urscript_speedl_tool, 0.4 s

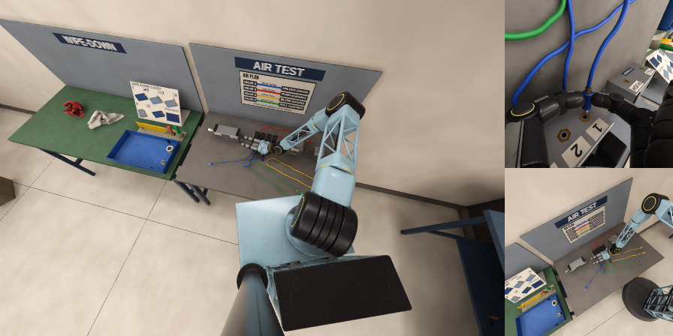R 9 1135 735, -65 66 37, -66 -74 14, 7, tips 0 -18 157, 30 123 159, 0 12 160, -30 118 163. Camera 1182, 0 89 45, 100 0 0

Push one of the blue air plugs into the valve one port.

speedl(in_tool([-0.023, -0.003, 0.006, -0.01, 0.02, -0.04]), a=5)
rq_move(255)
set_thumb([0.000, 0.000, 0.000])
set_index([0.000, 0.000, 0.000])
set_middle([0.000, 0.000, 0.000])
set_ring([0.000, 0.000, 0.000])
